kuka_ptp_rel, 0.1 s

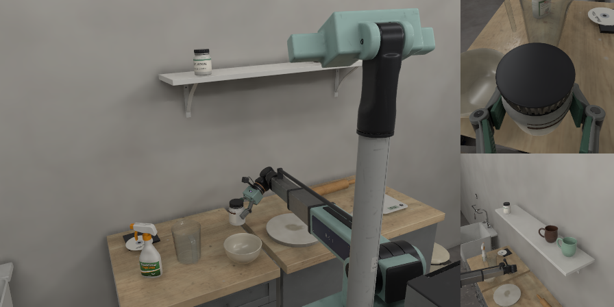R joints 9 85 168 168 57 -106 74, 788 69 131, -20 84 -50, 97 23 0, 69. Torso joints 694. Camera -485 629 890, 87 -37 -33, -41 -91 -5

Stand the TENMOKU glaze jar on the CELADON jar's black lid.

PTP_REL {A1 0.04, A2 1.73, A3 -2.8, A4 -2.8, A5 0.64, A6 0.33, A7 2.24}
GRIP(59.1)
